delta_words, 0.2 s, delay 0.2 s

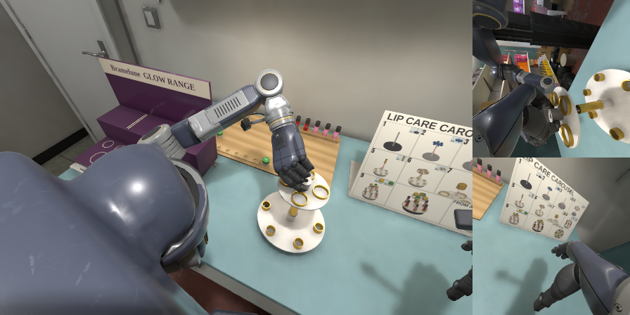R 419 410 111, 0 100 0, 77 0 63, 96, tips 15 -12 123, 21 106 124, 4 106 125, -13 107 122, -28 104 102. L 160 386 295, 65 71 -26, 37 1 93, 13, tips 15 -27 124, 15 -64 125, 7 -45 63, -10 -42 56, -22 -42 51. Base. Head 51 46. Camera 605, 0 72 70, 100 0 0

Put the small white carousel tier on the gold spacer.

R right 0 tipaway 0 L down 19 ccw 1 close 13t502484495i502515495m500501501r500500501l500500500 B500500500
